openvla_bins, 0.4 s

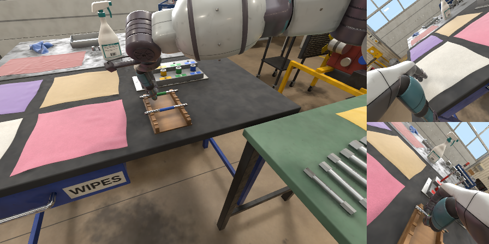R -112 -105 630, 18 69 70, -35 -62 71, 4, tips 22 46 153, 30 69 155, 5 71 155. L -677 162 334, 0 75 66, 30 63 -72, 119, tips 21 13 152, 30 -130 154, 6 -130 154. Base. Head -17 41. Camera 1233, 0 -75 -66

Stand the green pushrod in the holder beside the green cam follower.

128 121 122 128 128 128 0 128 128 128 128 128 128 128 128 128 128 128 128 128 128 128 255 128 128 128 128 128 128 128 128 128 128 128 128 128 128
